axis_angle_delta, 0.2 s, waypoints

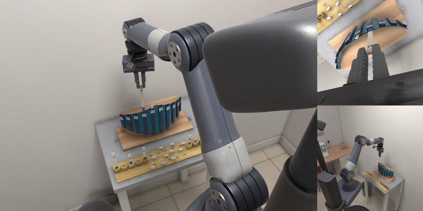R 577 -145 321, -1 2 -100, 67 74 1, 10. Base. Camera -66 370 976, 53 -50 -68, -71 -70 -4

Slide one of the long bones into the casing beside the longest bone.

position: 0.0 0.0 -2.7; gripper: 0.0
base: 0.0 0.0 0.0
